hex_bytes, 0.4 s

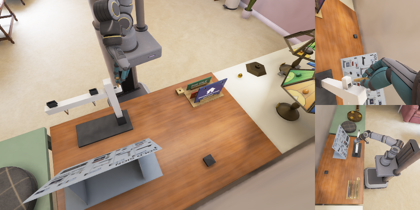R -138 451 414, -35 92 -19, 68 11 -73, 5, tips 13 31 105, 18 49 106, 3 48 106. Base. Camera 1515, 2 84 55, 100 -2 0

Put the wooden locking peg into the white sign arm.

7DB7C47E78427F5821FFF7FD7E2804807818804800800800800800800
